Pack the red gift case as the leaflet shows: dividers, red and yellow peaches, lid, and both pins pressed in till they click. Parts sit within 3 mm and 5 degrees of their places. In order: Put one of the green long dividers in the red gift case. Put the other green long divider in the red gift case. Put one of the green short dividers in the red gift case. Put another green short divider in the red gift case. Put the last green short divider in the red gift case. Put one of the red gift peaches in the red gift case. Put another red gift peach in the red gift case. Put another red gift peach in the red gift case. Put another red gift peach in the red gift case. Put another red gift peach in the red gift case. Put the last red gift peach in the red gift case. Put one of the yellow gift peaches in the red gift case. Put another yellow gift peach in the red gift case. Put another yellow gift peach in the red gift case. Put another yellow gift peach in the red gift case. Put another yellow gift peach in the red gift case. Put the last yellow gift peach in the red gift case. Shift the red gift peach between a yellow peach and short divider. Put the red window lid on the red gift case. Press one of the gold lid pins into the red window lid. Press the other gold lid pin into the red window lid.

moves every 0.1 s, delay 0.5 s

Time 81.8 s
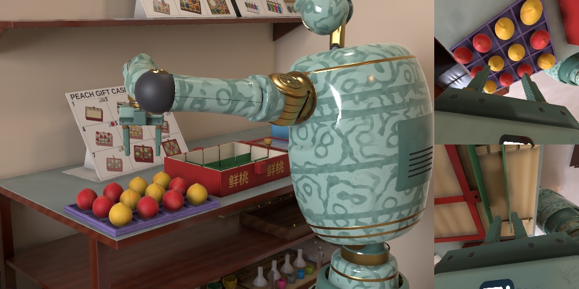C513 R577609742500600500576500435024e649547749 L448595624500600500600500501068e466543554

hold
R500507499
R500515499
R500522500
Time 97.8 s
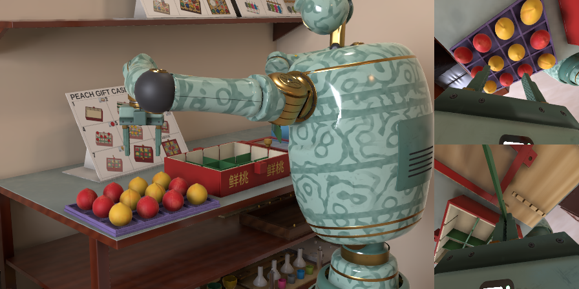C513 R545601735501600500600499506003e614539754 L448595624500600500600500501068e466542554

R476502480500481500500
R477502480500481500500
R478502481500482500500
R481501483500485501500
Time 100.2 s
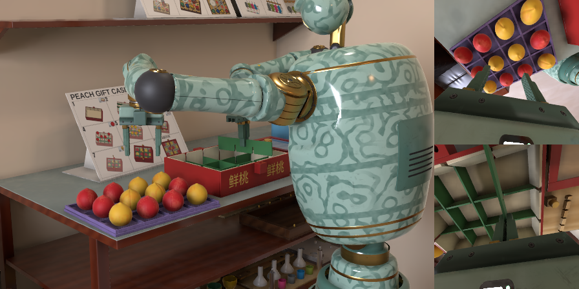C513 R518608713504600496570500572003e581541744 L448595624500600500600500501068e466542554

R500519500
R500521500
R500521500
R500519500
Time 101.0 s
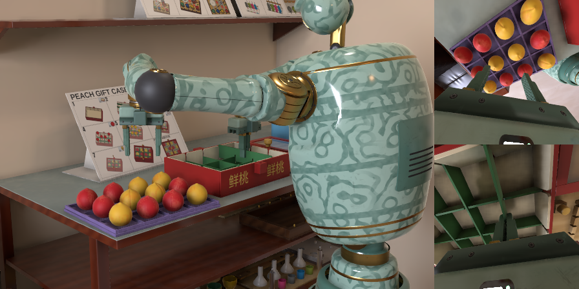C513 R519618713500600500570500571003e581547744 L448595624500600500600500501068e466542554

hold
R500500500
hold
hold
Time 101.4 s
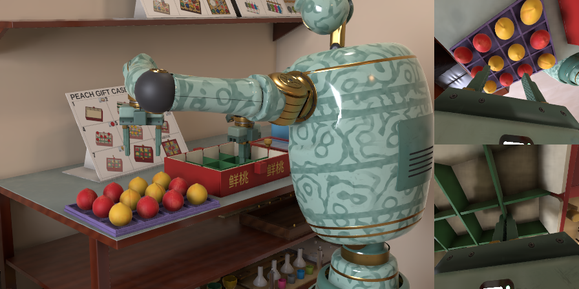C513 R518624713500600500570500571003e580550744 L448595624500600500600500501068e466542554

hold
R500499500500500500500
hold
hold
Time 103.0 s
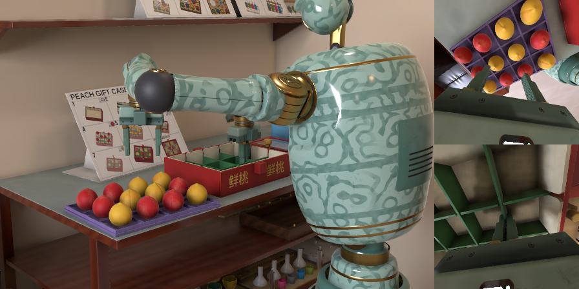C513 R518624713500600500570500571005e580550744 L448595624500600500600500501068e466542554

R501470500 L523499519
R501457501500501500530 L531499527
R504454509500506500500 L536502532
R507459520500511500500 L537506533
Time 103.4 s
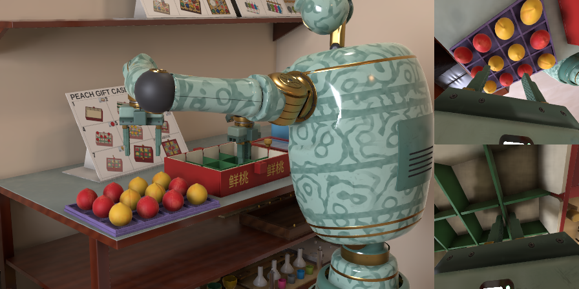C513 R518624713500600500570500571016e580550744 L448595624500600500600500501068e466542554

R512475534500514500500 L532518529
R516492545500515500500 L524529522
R518504550500515499500 L514530512501500499500
R518507551500516499500 L506523505
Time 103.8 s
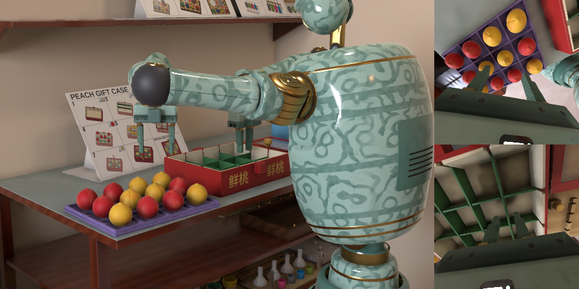C513 R519610713500600500571500570045e582543744 L458595633499600500600501501068e463540560

R518507551501516500500 L502512500
R519507552501515500500
R519507552500515500500
R519507551500515500500 L500499500
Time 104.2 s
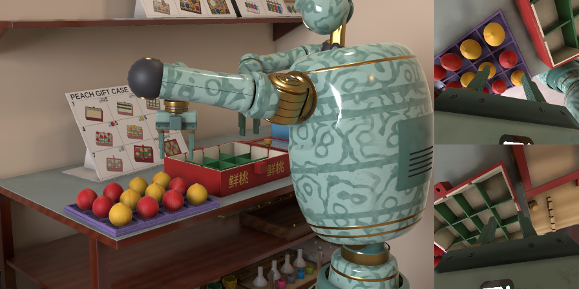C513 R524602728500600500584500555046e591537748 L469604644499600499600501501068e460538573

R518507551501515500500
R518507551501515500500
R518506549501515500500
R517506548501515500500
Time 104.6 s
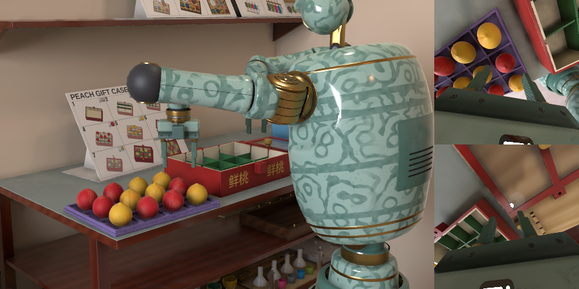C513 R531605750500600500594500535046e602539752 L470608645500600500600500501068e459541574

R513505537501511500500
R509503524501507500500
R504501512501504500500
hold
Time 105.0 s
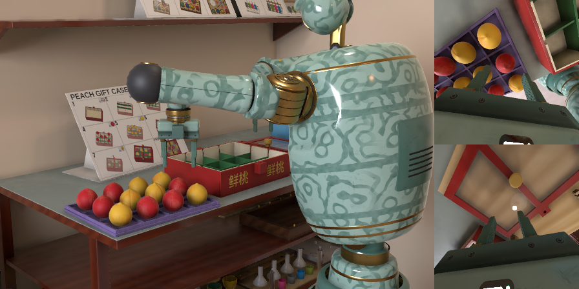C513 R539608771500600499599500514046e607542753 L470608645500600500600500501068e459541574

hold
hold
hold
hold
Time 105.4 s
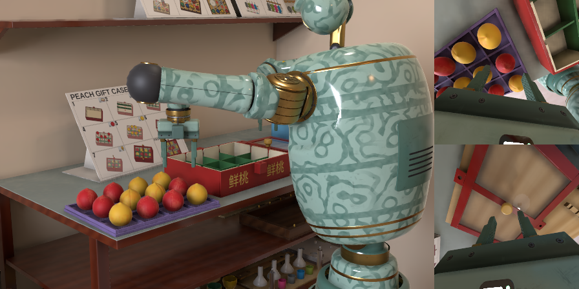C513 R544610785500600500600500499046e608544753 L470608645500600500600500501068e459541574

R500498499
hold
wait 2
L499508499
L498517498e499505501
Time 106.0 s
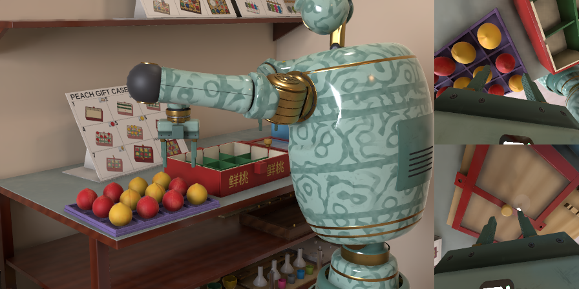C513 R544610785500600500600500498046e608544753 L470608645500600500600500501068e459541574

L498524498
L499524499500500500500
L500520499
L500515499
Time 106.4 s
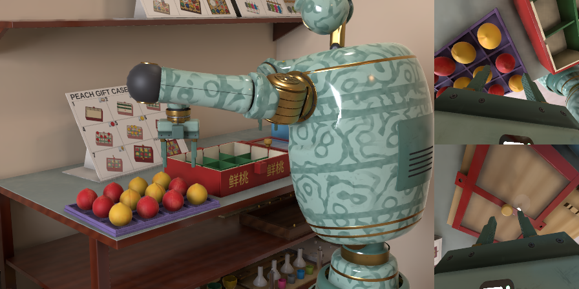C513 R544610785500600500600500498046e608544753 L470608645500600500600500501068e459541574

L500508499
L500504499
hold
hold
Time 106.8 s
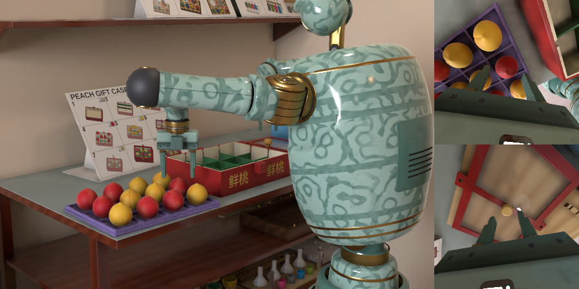C513 R544610785500600500600500498046e608544754 L469617644500600500600500501068e458544575

L501499500500500500477
hold
hold
hold
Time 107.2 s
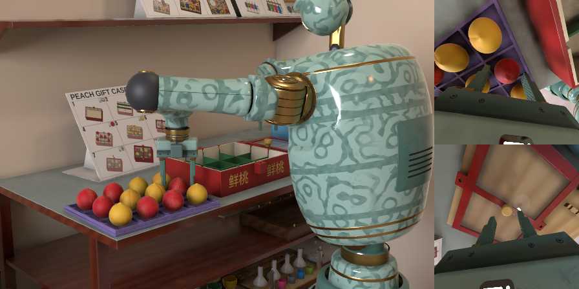C513 R544610785500600500600500498046e608544754 L469621644500600500600500501068e458546575

hold
hold
hold
hold
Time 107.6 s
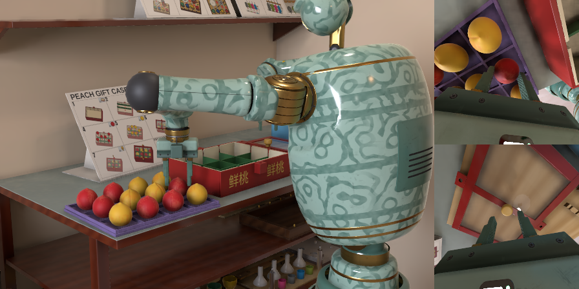C513 R544610785500600500600500498046e608544754 L469621644500600500600500501051e458546576

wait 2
L500491499
L501481499
L501467500
L501456501
L505452507
L512455515
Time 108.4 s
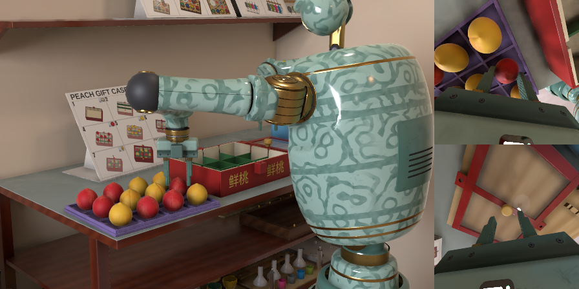C513 R544610785500600500600500498046e608544754 L469621644500600500600500501048e458546576

L520471527
L527486537
L531498542
L532502544e505486556
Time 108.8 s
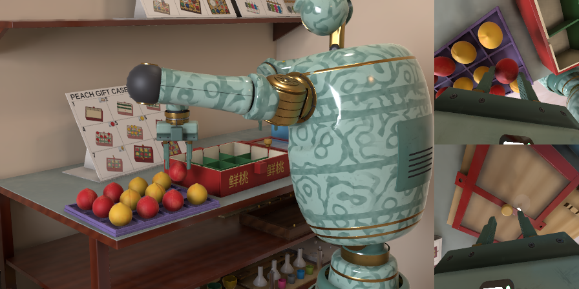C513 R544610785500600500600500498046e608544754 L470607644500600501600500501048e459541574

L532503544500500500500e510488556
L533503544e512493554
L533503544
L532503544
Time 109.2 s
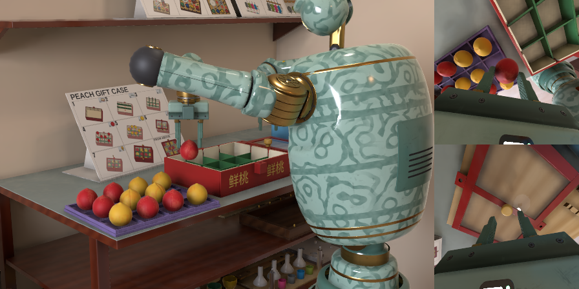C513 R544610785500600500600500498046e608544754 L478597657500600500600500501048e459532585

L532503544
L532503543
L531503542
L529503541
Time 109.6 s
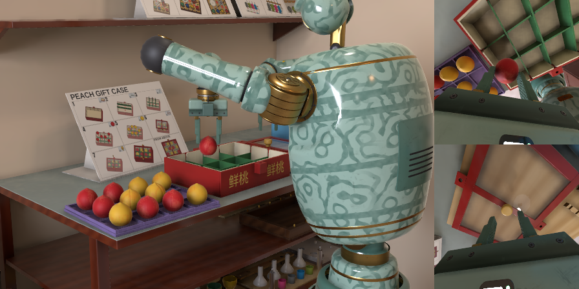C513 R544610785500600500600500498046e608544753 L490598673500600499600500501048e462527608

L523502531
L515501521
L507500510
hold
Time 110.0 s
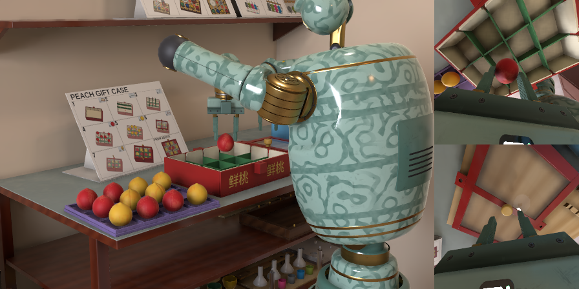C513 R544610785500600500600500498046e608544753 L504599693500600499600500501048e470528629

hold
hold
L499505499
L497513498
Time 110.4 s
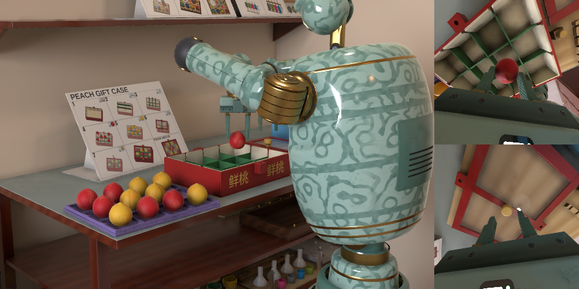C513 R544610785500600500600500498046e608544753 L512600705500600499600500501048e480530642

L497519498499499500500
L497521498
L499524499
L500525499
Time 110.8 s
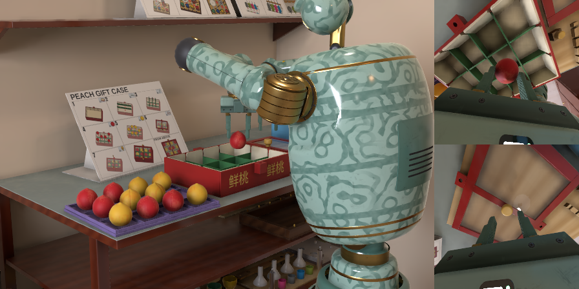C513 R544610785500600500600500498046e608544753 L512601705500600500600500501048e480530643

L500523499
L500520500
L500515500
L501511499
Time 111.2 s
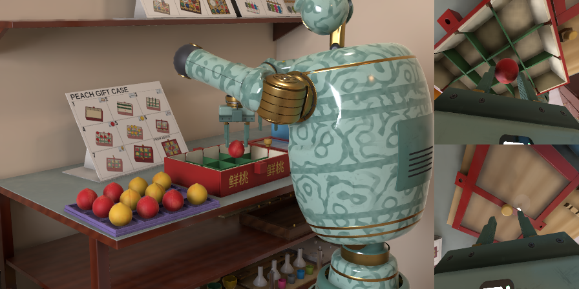C513 R544610785500600500600500498046e608544753 L511608705500600499600500502048e479534643

L501506499
L501504499
hold
hold
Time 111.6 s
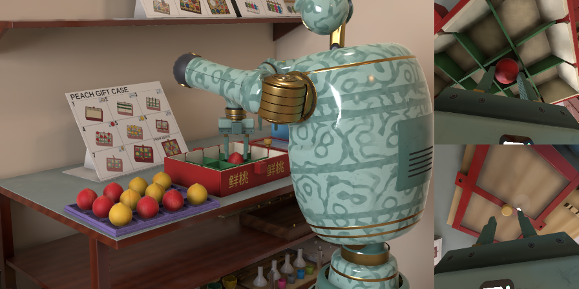C513 R544610785500600500600500498046e608544753 L511619705500600499600500502048e479541645

L500501500500500500506
hold
hold
hold
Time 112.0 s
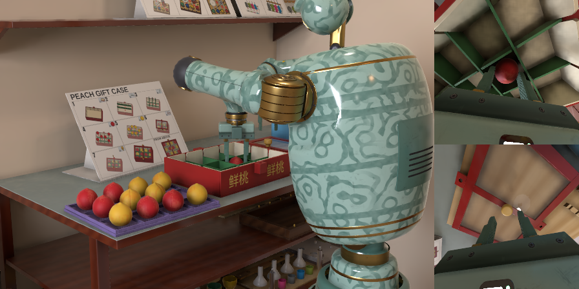C513 R544610785500600500600500498046e608544753 L511621705500600499600500502048e479543645

L501494499
L501487499
L500475499
L500462499
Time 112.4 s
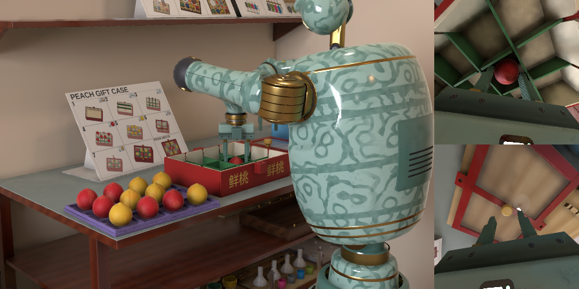C513 R544610785500600500600500498046e608544753 L511622705500600499600500502054e479543645

L497457493500500500514
L492460482
L486474469
L480489459
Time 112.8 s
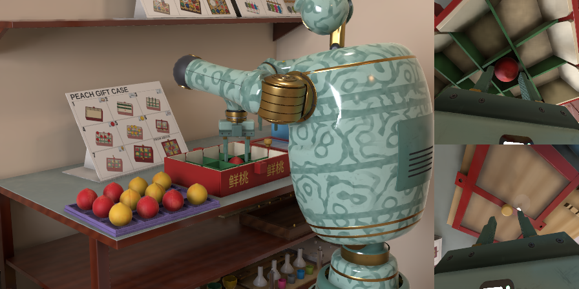C513 R544610785500600500600500498046e608544753 L511618705500600499600500502054e479542645

L477500454499500500500
L476504452
L476505450
L476505450
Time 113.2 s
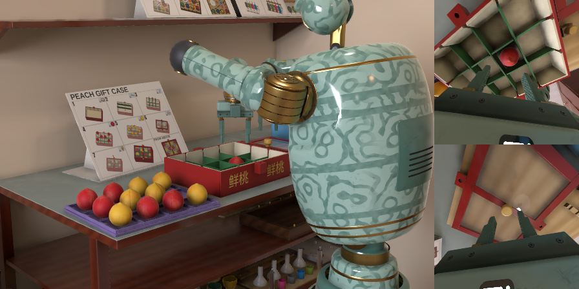C513 R544610785500600500600500498046e608544753 L509602700500600500600500502068e477531640

L476505451
L476505450
L476505450
L476505451
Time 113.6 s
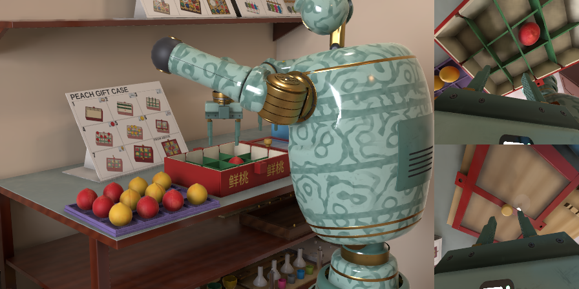C513 R544610785500600500600500498046e608544753 L500602681500600500600500502068e467529623

L476505451
L476504451
L476504451
L476505450
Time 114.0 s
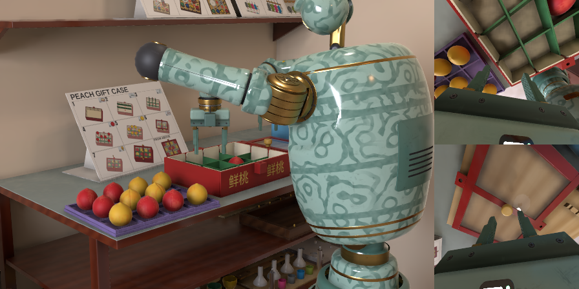C513 R544610785500600500600500498046e608544753 L490604661500600500600500502068e460531601

L476505452500500501500
L477505453
L480504459
L486503471
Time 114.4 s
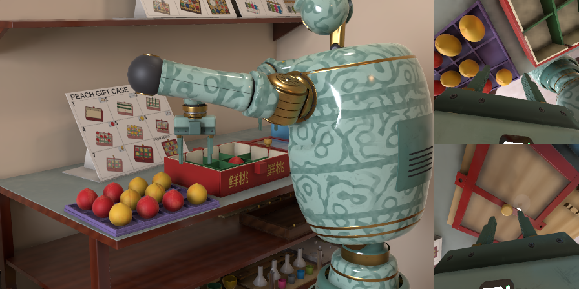C513 R544610785500600500600500498046e608544753 L480605641500600500600500502068e459536577

L492502483
hold
hold
hold
